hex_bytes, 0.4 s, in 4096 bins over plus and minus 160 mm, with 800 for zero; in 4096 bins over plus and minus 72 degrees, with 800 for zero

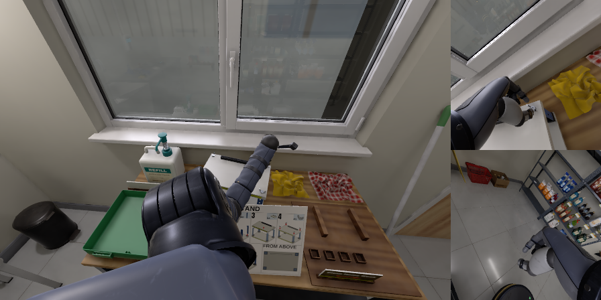R 544 490 -20, 0 100 -1, 43 -1 -90, 7, tips 15 31 125, 16 62 125, 6 44 75, -9 41 66, -21 39 59. L 218 598 640, 9 100 0, -10 0 -100, 7, tips 15 -31 124, 15 -62 126, 6 -44 74, -10 -40 66, -21 -39 59. Base. Head 72 39. Camera 830, 0 63 78, 100 0 0

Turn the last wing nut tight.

800800800800800800EDD8008008008008008008008008008008008008008008007FB8118068C188C27DED9800800800800800800800800800800800800800800800800800800800800
